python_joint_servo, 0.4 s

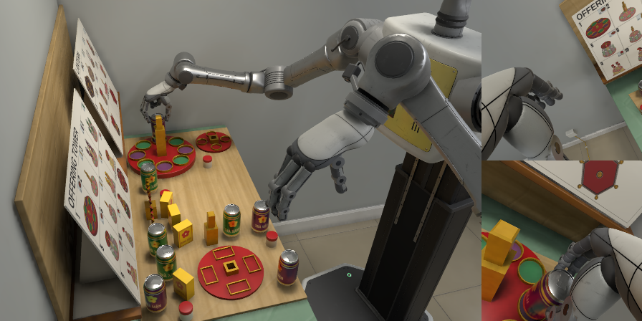R joints 10 47 16 77 41 -64 5, 563 -719 135, 2 4 -100, 93 -36 0, 45, tips 14 20 134, 26 81 136, 7 80 135, -11 46 60. L joints 61 62 -27 133 68 -108 69, 572 238 515, 0 0 -100, -100 0 0, 104, tips 9 10 133, 25 -112 135, 7 -113 135, -11 -113 131. Torso joints 818. Base. Camera 907 649 948, -37 -72 -59, -90 43 4
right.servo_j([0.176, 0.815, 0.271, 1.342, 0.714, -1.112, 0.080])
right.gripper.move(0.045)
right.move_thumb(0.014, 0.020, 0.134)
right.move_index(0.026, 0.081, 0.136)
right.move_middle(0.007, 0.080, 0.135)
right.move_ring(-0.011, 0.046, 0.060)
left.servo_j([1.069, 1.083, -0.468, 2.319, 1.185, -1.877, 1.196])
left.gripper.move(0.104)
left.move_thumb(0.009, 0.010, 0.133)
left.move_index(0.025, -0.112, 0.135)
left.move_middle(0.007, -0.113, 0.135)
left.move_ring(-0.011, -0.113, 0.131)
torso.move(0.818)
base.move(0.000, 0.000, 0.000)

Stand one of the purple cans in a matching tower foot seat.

right.servo_j([0.180, 0.811, 0.270, 1.323, 0.722, -1.099, 0.070])
right.gripper.move(0.030)
right.move_thumb(0.013, 0.040, 0.130)
right.move_index(0.025, 0.071, 0.133)
right.move_middle(0.006, 0.071, 0.133)
